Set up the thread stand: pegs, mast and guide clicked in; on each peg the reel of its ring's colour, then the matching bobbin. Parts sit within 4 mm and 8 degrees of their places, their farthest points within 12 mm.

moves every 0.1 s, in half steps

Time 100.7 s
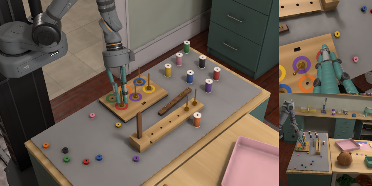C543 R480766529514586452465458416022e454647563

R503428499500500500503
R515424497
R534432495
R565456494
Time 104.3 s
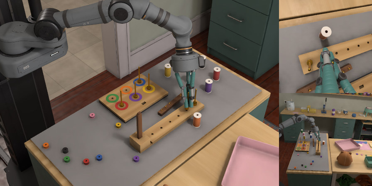C543 R545769523511587451467457416008e482685562

R485438508
R460440520
R437452530
R420468539
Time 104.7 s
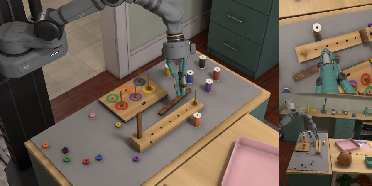C543 R535756528512586451467457416008e475668564

R411478543
R409484544
R406484545
R406484545
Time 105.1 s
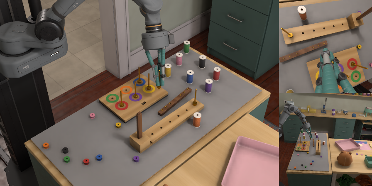C543 R518752536512586451467457416008e462652569

R408486546
R408494546
R409504544
R412518542e469478533
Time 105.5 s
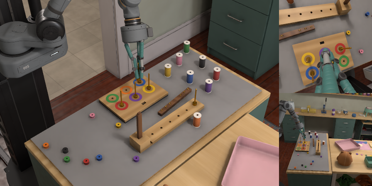C543 R495751547512586451467457416008e450643574

R420534539
R444552529
R468562517
R486552506
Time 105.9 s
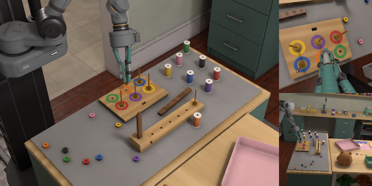C543 R484763553511586450467456416008e452645581

R496534503
R500514500
R500502500
R500500500
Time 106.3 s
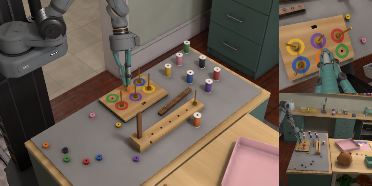C543 R484765553511587451467457416008e455647581

hold
hold
R499502502501500498500
R497504501
R497504501502500496500
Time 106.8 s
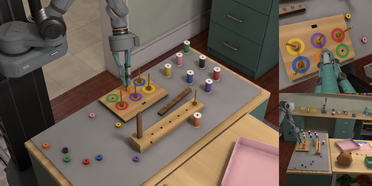C543 R484766553512587451467457416008e455647581

R499504502502500496500
R499508502
R500512500
R500514500
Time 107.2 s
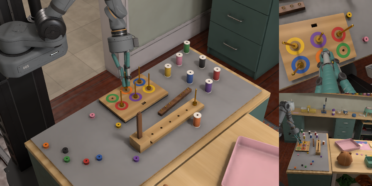C543 R484768553513587452466458416008e456648582

R500516500
R500522500
R501528498
R501532498
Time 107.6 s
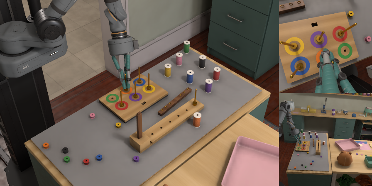C543 R484771553514586452465458416008e458651582

R501532498
R501532498
hold
R505504498500500500500
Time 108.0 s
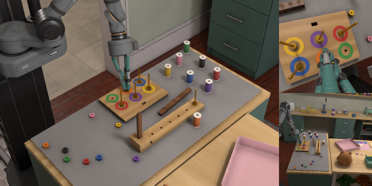C543 R484771553514587452465459416008e459651582

hold
hold
hold
R504504500500500500500
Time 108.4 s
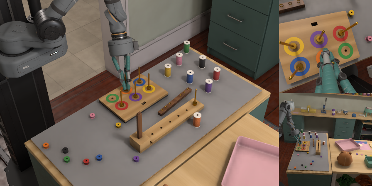C543 R484771553514587452465459416008e458651582

R504502500
R504500500
R503498499
R502496501
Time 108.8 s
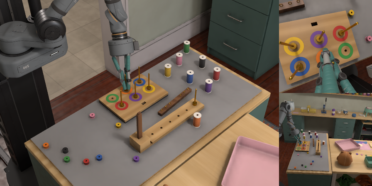C543 R484771553513587452465458416008e458651582

hold
R501494503
hold
hold
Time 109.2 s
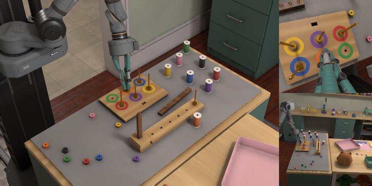C543 R484771553513587452465458416008e458651582

R501496503501500498512
hold
hold
hold
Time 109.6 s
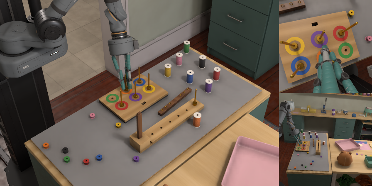C543 R484771553514587452465459416021e458650582

hold
hold
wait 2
R500488500
R500472500
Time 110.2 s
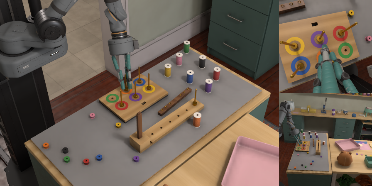C543 R484770553514587452465459416021e457650582

R501450498
R502432496499500502503
R514426496499498502500
R530432491500496500500
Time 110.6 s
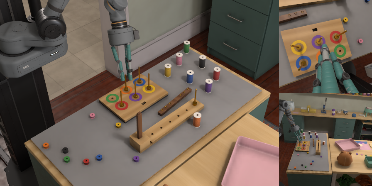C543 R485758553514587452465459416024e447641578

R559456484497492501500
R584478474497488501500
R597494470499486502500
R603498469500484500500
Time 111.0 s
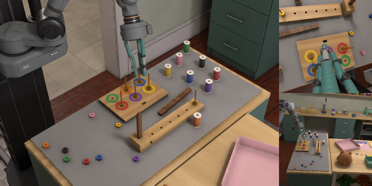C543 R501750548516587453473458413024e450643574

R603500469498484499500
R603500469498484499500
R605500470498484499500
R605500468498484499500
